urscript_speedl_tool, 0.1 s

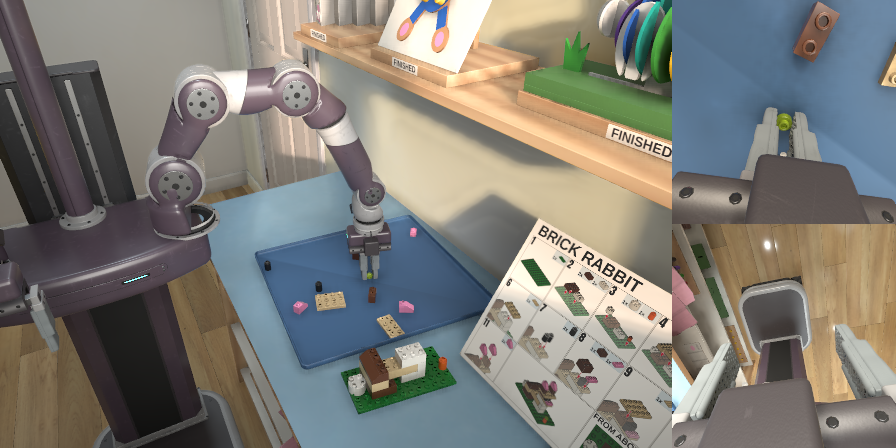R -463 482 487, 0 100 0, -90 0 -43, 94. L 45 725 953, 0 100 0, -99 0 -10, 15. Base. Camera 742, -2 52 85, 100 5 0

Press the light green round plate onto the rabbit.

speedl(in_tool([0.000, 0.000, 0.000, 0.00, 0.00, 0.00]), a=5) # right
rq_move(0) # right
speedl(in_tool([0.007, -0.004, -0.084, 0.00, 0.00, 0.00]), a=5) # left
rq_move(254) # left
set_base([0.000, 0.000, 0.00])
